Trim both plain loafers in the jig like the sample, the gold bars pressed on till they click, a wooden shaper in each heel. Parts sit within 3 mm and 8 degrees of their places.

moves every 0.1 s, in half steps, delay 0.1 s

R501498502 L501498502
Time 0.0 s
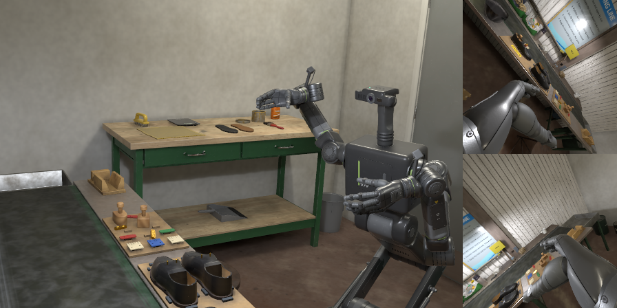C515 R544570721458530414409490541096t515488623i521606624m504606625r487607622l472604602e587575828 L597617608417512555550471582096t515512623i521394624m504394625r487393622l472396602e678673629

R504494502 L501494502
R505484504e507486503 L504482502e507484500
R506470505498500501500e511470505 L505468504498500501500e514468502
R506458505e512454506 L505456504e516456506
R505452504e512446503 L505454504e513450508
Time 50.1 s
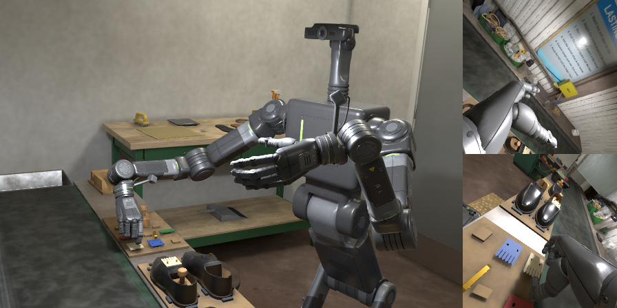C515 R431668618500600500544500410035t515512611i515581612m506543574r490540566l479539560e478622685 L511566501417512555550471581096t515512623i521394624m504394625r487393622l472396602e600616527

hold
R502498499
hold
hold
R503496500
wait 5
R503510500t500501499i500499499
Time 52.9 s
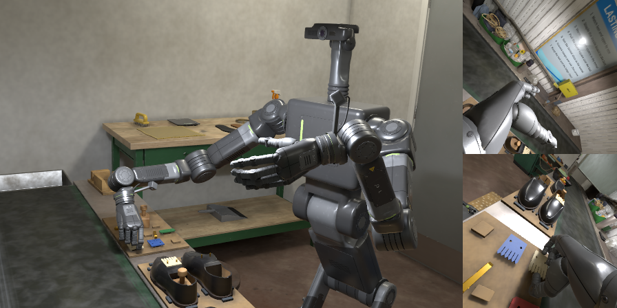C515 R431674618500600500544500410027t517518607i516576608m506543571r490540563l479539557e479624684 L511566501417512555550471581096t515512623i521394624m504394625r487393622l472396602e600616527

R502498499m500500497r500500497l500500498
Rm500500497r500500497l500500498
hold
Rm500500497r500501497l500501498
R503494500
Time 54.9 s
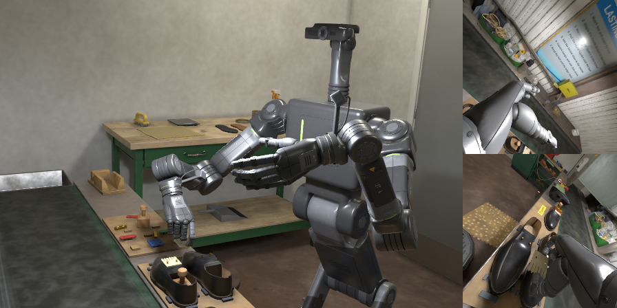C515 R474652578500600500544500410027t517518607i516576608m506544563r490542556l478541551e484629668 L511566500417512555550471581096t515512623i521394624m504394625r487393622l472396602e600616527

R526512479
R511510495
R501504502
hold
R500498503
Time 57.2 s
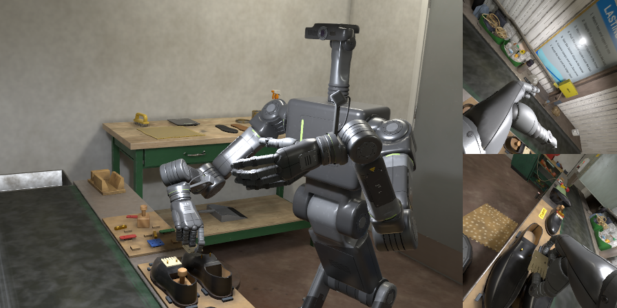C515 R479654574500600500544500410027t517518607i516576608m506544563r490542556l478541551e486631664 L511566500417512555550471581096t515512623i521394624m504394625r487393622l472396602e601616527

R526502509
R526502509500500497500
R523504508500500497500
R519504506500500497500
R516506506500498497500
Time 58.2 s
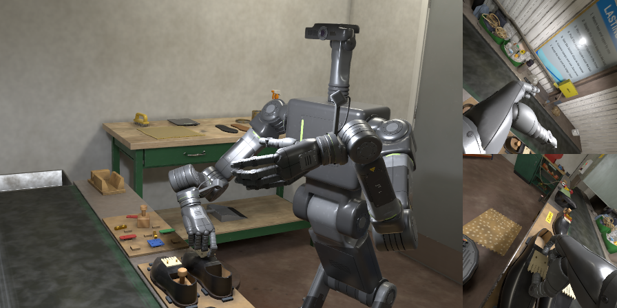C515 R487658576504600501545499411027t517518607i516576608m506544563r490542556l478541551e489634666 L511566500417512555550471581096t515512623i521394624m504394625r487393622l472396602e600616527

hold
hold
hold
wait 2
R500502503t499504499i500496499r500501500
R500504503t500499500i500499500r500500499
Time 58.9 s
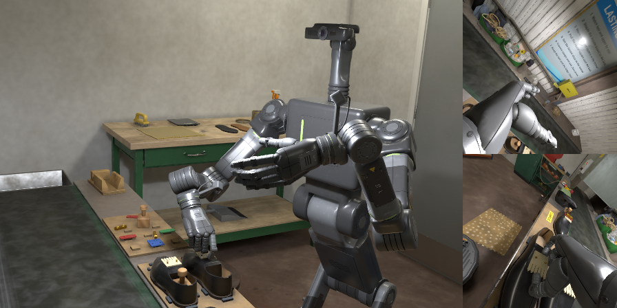C515 R487659576504600501545499411027t517518607i516576608m506544563r490542556l478541551e489635666 L511566500417512555550471581096t515512623i521394624m504394625r487393622l472396602e600616527

R501504502i500501500r500499500
Rt500498501i500502500r500499500
Rt500497501i500503501m500500501
R500496503t499495504i499505504m500499505r500500503l500499502
R500482503m500500506r500499503l500498505
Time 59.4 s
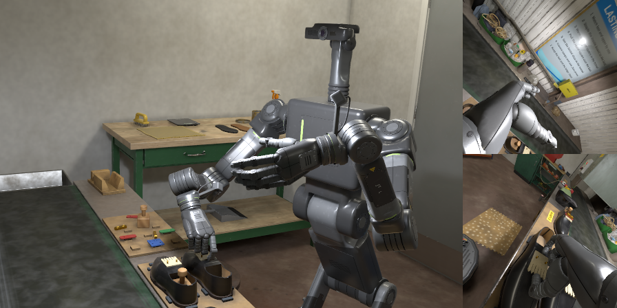C515 R487660576504600501545499411030t516516608i516578608m506544563r490541556l478541551e490635667 L511566500417512555550471581096t515512623i521394624m504394625r487393622l472396602e600616527

R496466505i499502503m500500506r500499507l500499504
R479456522m500500506
R456458544r500500503l501500502
R434474562498502501500m500500503r500500502
R421496574m500500502r500500502
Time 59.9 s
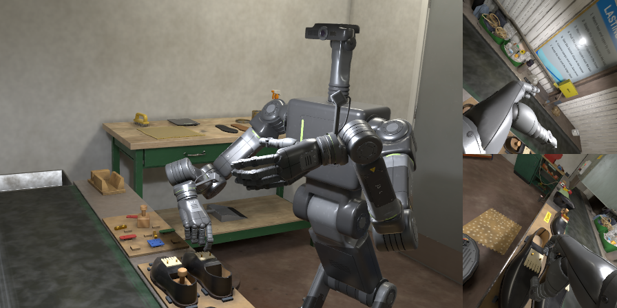C515 R483653580504600501545499411036t516512611i515581612m506544573r490540563l478540556e486632669 L511566500417512555550471581096t515512623i521394624m504394625r487393622l472396602e600616527

R417512580r500500502l500500502
R417516577501500502500r500500502
R419518576500500503500l500500502
R419518576
R419518576
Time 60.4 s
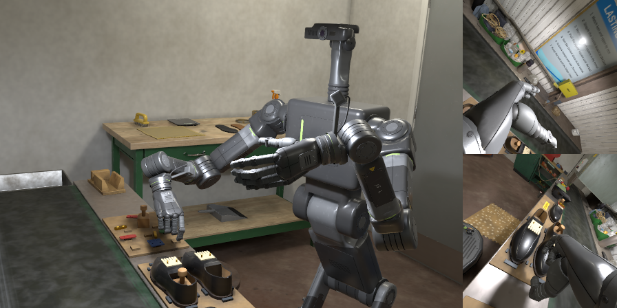C515 R462655599503600500544499410035t516512611i515581612m506544574r490540566l478539559e482628683 L511566501417512555550471581096t515512623i521394624m504394625r487393622l472396602e601616527

R419518576500502503500
R419518576
R418518578
R419518576
R421520574500500503500
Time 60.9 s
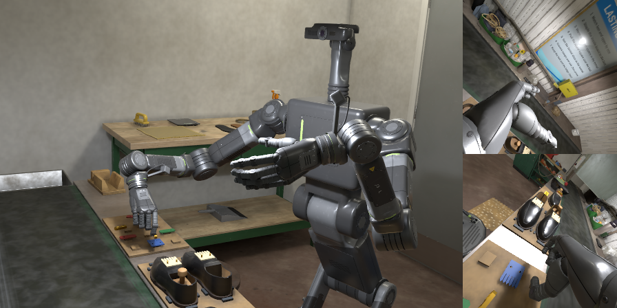C515 R440660618502600499544499410035t516512611i515581612m506544574r490540566l478539559e479623692 L511566501417512555550471581096t515512623i521394624m504394625r487393622l472396602e600616527

R429520566
R440522558
R461522538
R481522521
R495514506
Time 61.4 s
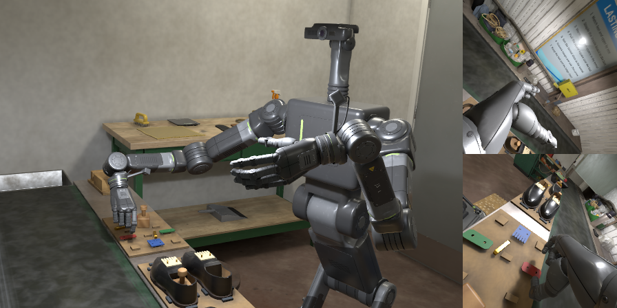C515 R423666634501600499544498410035t516512611i515581612m506544574r490540566l478539559e476618691 L510566501417512555550471581096t515512623i521394624m504394625r487393622l472396602e600616527

hold
hold
hold
hold
hold
R504496499
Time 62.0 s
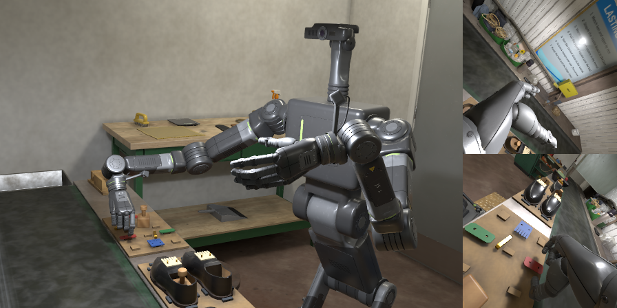C515 R422669634501600499544499410035t516512611i515581612m506544574r490540566l478539559e475618690 L511566501417512555550471581096t515512623i521394624m504394625r487393622l472396602e600616527

hold
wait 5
Rt500506495i501495495
Rt501511495i502489495
Rt501511496i502489496
Rt500502499i500497498m500500499
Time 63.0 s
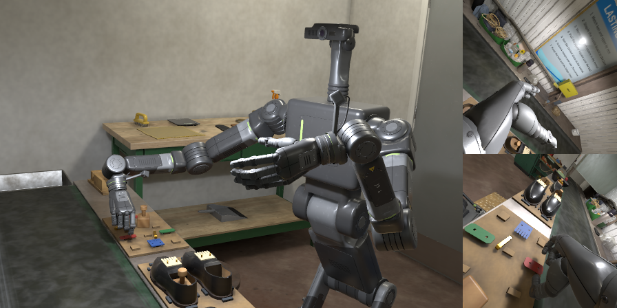C515 R422668634501600499544499410028t516517608i516576609m506544574r490540566l478539559e476618690 L511566501417512555550471581096t515512623i521394624m504394625r487393622l472396602e600616527

Ri500499500m501500500
Rt501500500i500499500m501500500
Rt501502500m500500501
Rt501503500i500498500m499500500
hold
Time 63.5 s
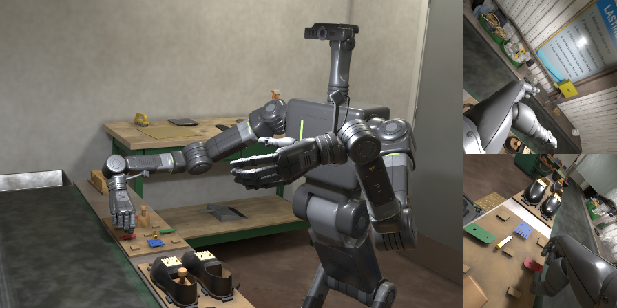C515 R422668634501600499544499410020t517522607i517570607m507544574r490540566l478539559e476618690 L511566501417512555550471581096t515512623i521394624m504394625r487393622l472396602e600616527

Rt500504499i501496499m500500498r500501498l500500499
Rt499500500i500499500m501500500r500501500l501500500
Rt500502499i501497499m500500499r500500499
Rt500499500i500502501m500500501r500500501
hold
R503504500t500500501i499502501
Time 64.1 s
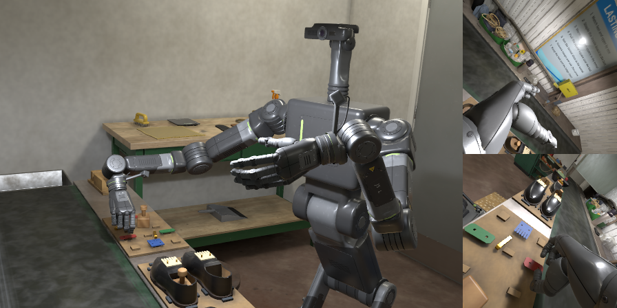C515 R422668634501600499544499410016t517525606i518568607m506544574r490540566l479539559e476618690 L511566501417512555550471581096t515512623i521394624m504394625r487393622l472396602e600616527

R503516500
R503524500500502500500
R503524500
R501518502
hold
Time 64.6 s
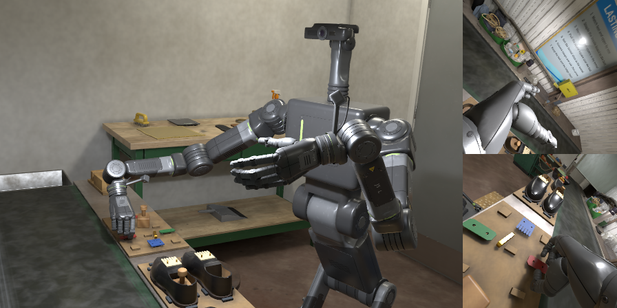C515 R422673634501600499543499410017t517525607i517569608m506544574r490541566l479539559e476619689 L510566501417512555550471581096t515512623i521394624m504394625r487393622l472396602e600616527

hold
hold
R503496500t500503500i500497500
Rt501505500i501495500
R502496499i501495500
Ri501495500
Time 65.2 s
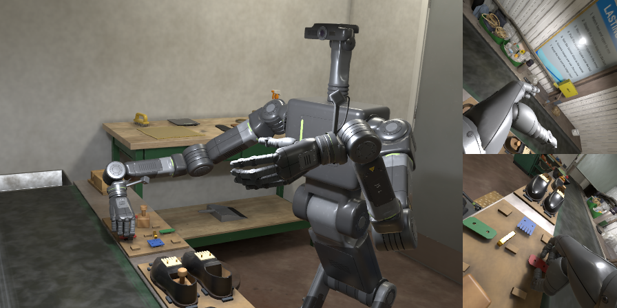C515 R422674634501600499543499410012t517528607i517566608m506544574r490541566l479539559e476619689 L511566501417512555550471581096t515512623i521394624m504394625r487393622l472396602e600616527

Ri500495500
Rt500501500i500495500
Rt500498499i500499499
Rt500501498i501498498m500500499r500500499
Rt500504497i501496497m500500497r500500497l500500498
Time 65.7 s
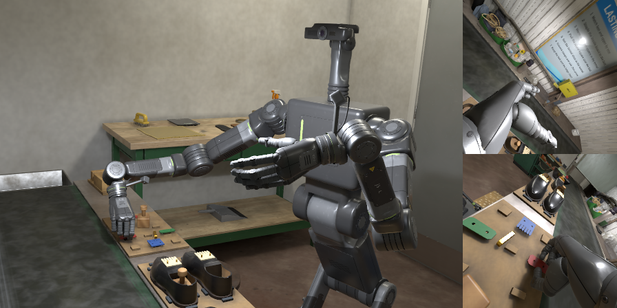C515 R422674634501600499543499410009t518528607i518562608m506544574r490541566l479539559e476619688 L511566501417512555550471581096t515512623i521394624m504394625r487393622l472396602e600616527

Rt500505498i501495498
Rm500500497r500500497l501500497
Rt500505498i501492497m500500497r500500497
Rm500500497r500500497l501500498
Rm500500497r500500497l500500498
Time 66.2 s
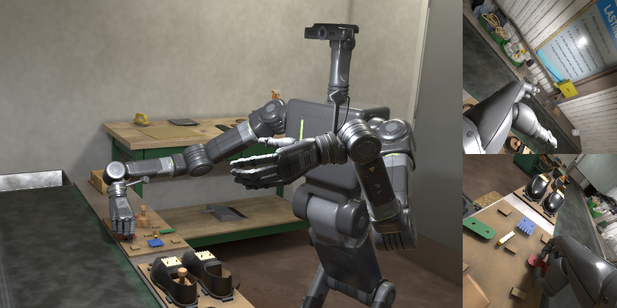C515 R422674634501600499543499410008t518530607i518562608m506544570r490540562l480539556e476619688 L511566501417512555550471581096t515512623i521394624m504394625r487393622l472396602e600616527

hold
Rm500500497r500500497l500500498
R503488500
R503474500m500500497r500501497l500501498
R509456489
R521444468
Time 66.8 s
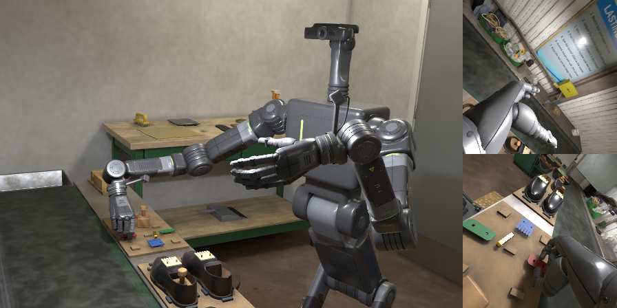C515 R422672634501600499543499410008t518530607i518562608m506544565r491540558l479540553e476619689 L510566501417512555550471581096t515512623i521394624m504394625r487393622l472396602e600616527

R534444441m500501498r499501499l500501499
R545454418
R552466404
R555476401r500502499l500501499
R555480401
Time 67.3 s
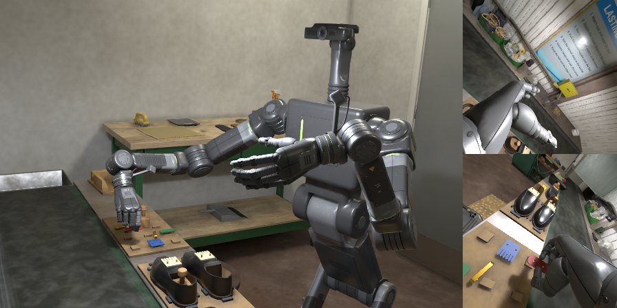C515 R431660618501600499543499410009t518530607i518562608m506545563r490542556l478541551e476620686 L511566501417512555550471581096t515512623i521394624m504394625r487393622l472396602e600616527

R556482400
R555482401
R555482401
R555482401
R555480401
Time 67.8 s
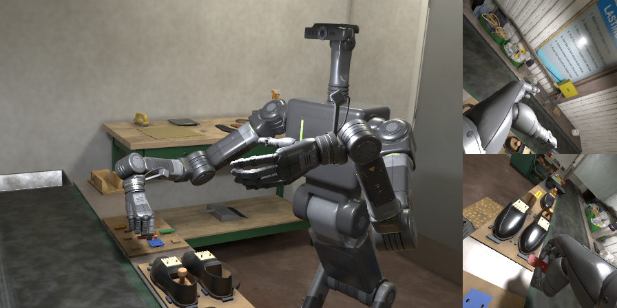C515 R444656593501600500543499410009t518530607i518562608m506545563r490543556l478542551e478623672 L511566501417512555550471581096t515512623i521394624m504394625r487393622l472396602e600616527

R555482401
R553484403
R551486407
R546492417
R536500437
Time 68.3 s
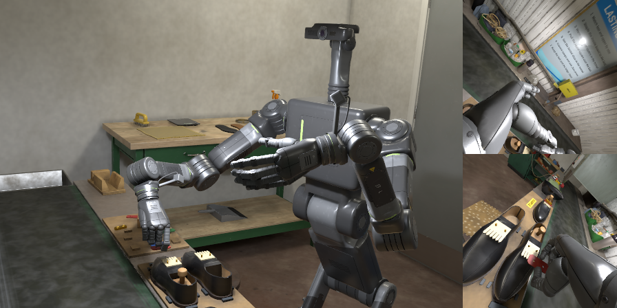C515 R458652567501600500543499410009t518530607i518562608m506545563r490543556l478542551e481621653 L511566500417512555550471581096t515512623i521394624m504394625r487393622l472396602e601616527

R522510462
R511512485
hold
hold
hold
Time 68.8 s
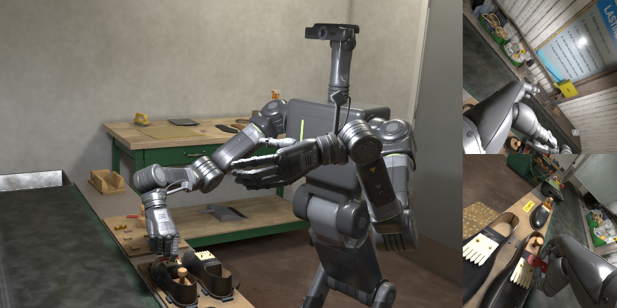C515 R463654557501600499543499410009t518530607i518562608m506545563r490543556l478542551e484620645 L511566500417512555550471581096t515512623i521394624m504394625r487393622l472396602e601616527

hold
hold
hold
R500498503
R498498504t499506497
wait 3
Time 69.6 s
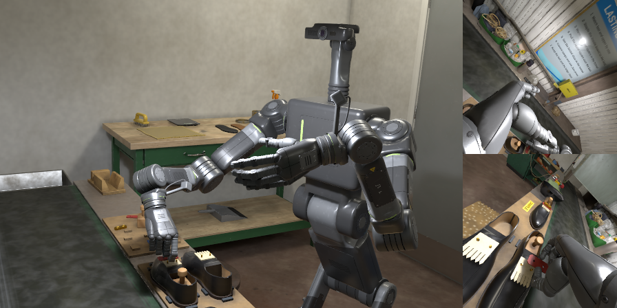C515 R463654557501600499543499410009t518530607i518562608m506545563r490543556l478542551e484620645 L511566500417512555550471581096t515512623i521394624m504394625r487393622l472396602e601616527

hold
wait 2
R504500509502500499500
R508502514503500498500
R508502519505498496500
R510504517505498496500
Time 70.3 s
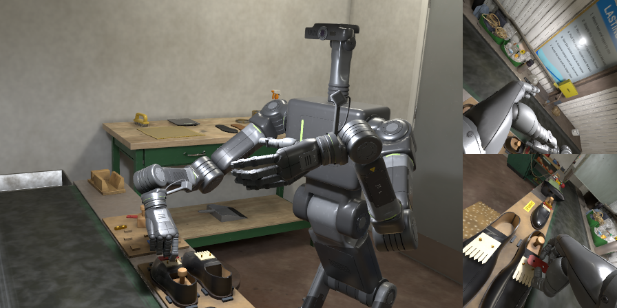C515 R463655559501600500543500410009t518530607i518562608m506545563r490543556l478542551e484621646 L511566500417512555550471581096t515512623i521394624m504394625r487393622l472396602e601616527

R509506516505500496500
R507508513
R503510508502500499500
R502512503
R502512503
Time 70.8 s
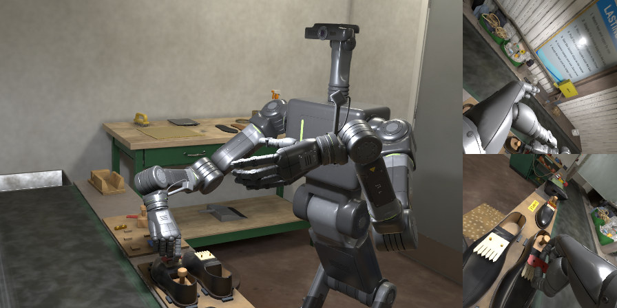C515 R465657562504600504543502410009t518530607i518562608m506545563r490543556l478542551e484622648 L511566500417512555550471581096t515512623i521394624m504394625r487393622l472396602e601616527

R502510503
R500506503
hold
hold
hold
